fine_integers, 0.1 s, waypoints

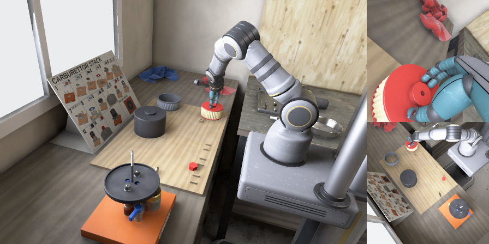R 359 -368 894, 0 0 -100, -9 -100 0, 44, tips 13 11 104, 20 67 105, 5 67 105. Base. Camera 209 779 1430, 21 -84 -49, -95 -29 9
35922,-36800,89404,-31351,1458,-6,4391,1286,1085,10442,2041,6737,10530,543,6733,10494,0,0,0

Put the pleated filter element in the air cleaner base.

35925,-36794,89384,-31360,1246,22,3774,1286,1585,10442,2041,6237,10530,543,6233,10494,17,8,7
